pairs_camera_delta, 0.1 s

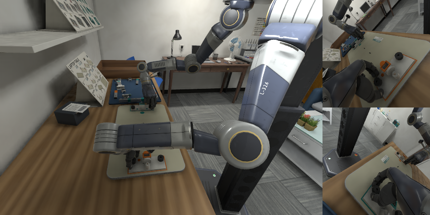R -63 -12 934, -5 86 51, 41 48 -77, 19, tips 14 29 124, 24 60 124, 7 68 126, -10 40 59, -22 40 54. L -110 202 567, -5 86 50, -15 49 -86, 43, tips 15 -18 124, 23 -76 125, 6 -76 125, -10 -40 66, -21 -39 60. Base. Camera 1298, 5 -86 -51

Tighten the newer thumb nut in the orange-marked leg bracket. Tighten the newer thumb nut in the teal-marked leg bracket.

R: position x=-1 y=+0 z=+0 grip=+16 thumb thumb_x=+1 thumb_y=-10 thumb_z=+0 index index_x=+1 index_y=+14 index_z=+1 middle middle_x=+0 middle_y=+9 middle_z=+0 ring ring_x=+0 ring_y=+0 ring_z=+2 little little_x=+1 little_y=+0 little_z=+2 | L: position x=+0 y=+0 z=+0 grip=+1 thumb thumb_x=+0 thumb_y=+0 thumb_z=+0 index index_x=+0 index_y=+0 index_z=+0 middle middle_x=+0 middle_y=-1 middle_z=+0 ring ring_x=+0 ring_y=+0 ring_z=+0 little little_x=+0 little_y=+0 little_z=+0 | base forward=+0 left=+0 turn_left=+0.0
